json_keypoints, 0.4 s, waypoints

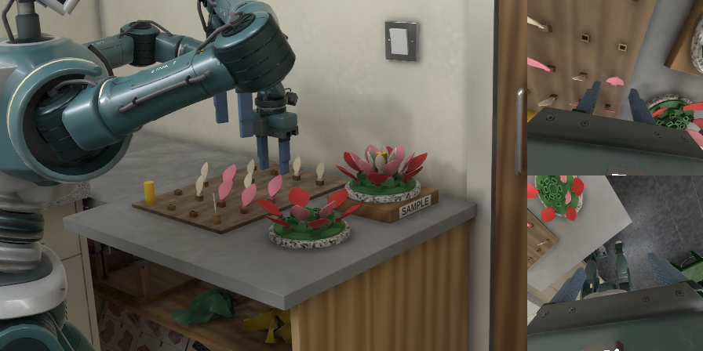R 322 -145 1148, 0 0 -100, 0 -100 0, 110. L 531 222 951, -1 1 -100, 39 -92 -1, 51. Base. Camera -133 -1489 1472, 34 90 -28, 93 -37 -6
{"right": {"points": [321.7, -144.7, 1268.0, 321.6, -79.5, 1148.1, 321.4, -209.5, 1147.9]}, "left": {"points": [531.8, 221.0, 1070.5, 544.9, 189.1, 950.2, 516.9, 254.4, 950.8]}, "base": [0.0, 0.0, 0.000]}

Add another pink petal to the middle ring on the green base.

{"left": {"points": [529.1, 221.3, 1033.6, 543.1, 188.7, 913.6, 515.0, 253.9, 913.6]}}
